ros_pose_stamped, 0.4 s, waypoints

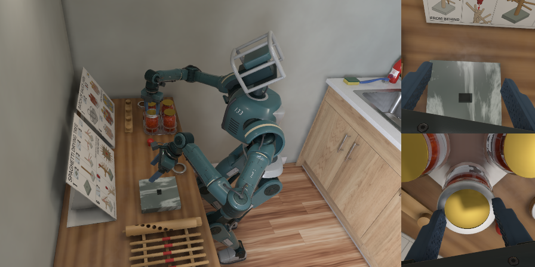R 482 -278 140, 0 0 -100, -86 51 0, 57. L 497 224 186, 55 -7 -83, -11 -99 1, 85. Base. Camera 535 1086 1082, -19 -76 -62, -98 16 10
right_pose: {position: {x: 0.4822, y: -0.2784, z: 0.1397}, orientation: {x: -0.493, y: 0.870, z: -0.001, w: 0.001}}
right_gripper: {position: 0.0572}
left_pose: {position: {x: 0.4969, y: 0.2242, z: 0.1861}, orientation: {x: 0.956, y: -0.053, z: 0.289, w: 0.020}}
left_gripper: {position: 0.0845}
base: {forward: 0.0000, left: 0.0000, turn_left: 0.000}

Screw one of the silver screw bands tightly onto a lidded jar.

right_pose: {position: {x: 0.4822, y: -0.2784, z: 0.1317}, orientation: {x: -0.478, y: 0.878, z: -0.003, w: -0.003}}
left_pose: {position: {x: 0.5000, y: 0.2231, z: 0.1855}, orientation: {x: 0.956, y: -0.054, z: 0.288, w: 0.019}}
